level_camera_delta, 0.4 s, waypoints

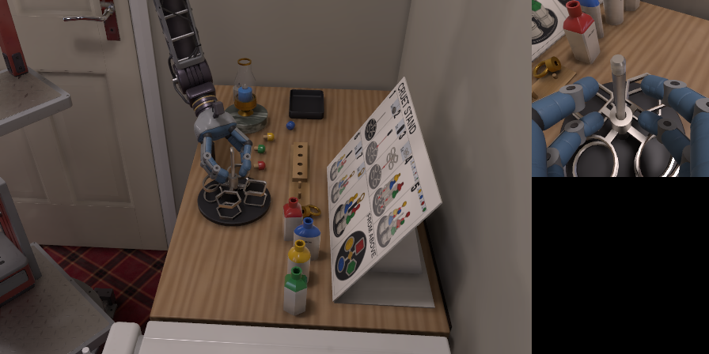R -70 734 938, 39 56 -73, -88 0 -47, 36, tips 18 -26 146, 18 26 147, -18 24 147, -18 -24 147. Base. Camera 827, 0 62 78, 100 0 0

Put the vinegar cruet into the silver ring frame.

R508470492500489499499t500500500i500500500m500502500r500498500 B500500500
